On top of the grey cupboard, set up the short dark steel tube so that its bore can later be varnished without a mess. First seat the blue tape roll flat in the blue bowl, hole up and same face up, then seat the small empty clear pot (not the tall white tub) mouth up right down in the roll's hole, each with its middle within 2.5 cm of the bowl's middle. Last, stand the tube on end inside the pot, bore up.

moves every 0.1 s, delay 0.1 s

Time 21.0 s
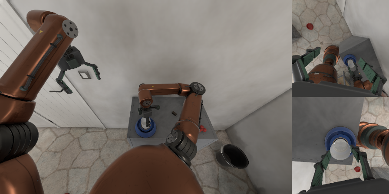C549 R499675339500600500532500405076e582620363 L419590348500600500572500569138e411563267

R500521500
R501520500
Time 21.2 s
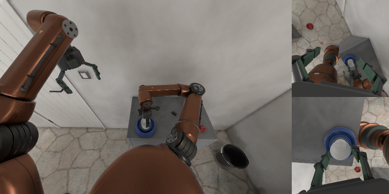C549 R499678339500600500532500405076e582621362 L419590348500600500572500569138e411563267

R500515500
R500510499
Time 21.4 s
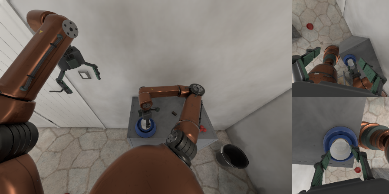C549 R499681339500600500532500405076e582623362 L419590348500600500572500569138e411563267

hold
hold
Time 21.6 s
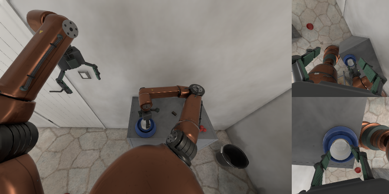C549 R499682339500600500532500405076e582624362 L419590348500600500572500569138e411563267

hold
hold
R500502500500500500514
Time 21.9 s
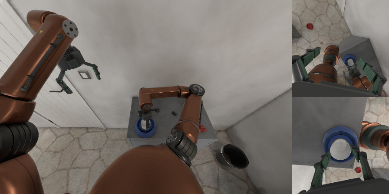C549 R499682339500600500532500405076e583623362 L419590348500600500572500569138e411563267

R500502499500500500512
hold
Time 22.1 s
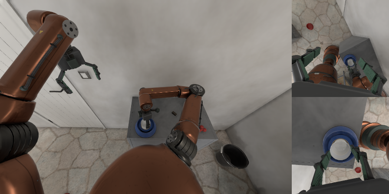C549 R499683339500600500532500405078e583623362 L419590348500600500572500569138e411563267

hold
hold
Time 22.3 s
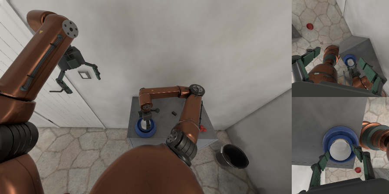C549 R499683339500600500532500405088e583624362 L419590348500600500572500569138e411563267

R500499500
hold
hold
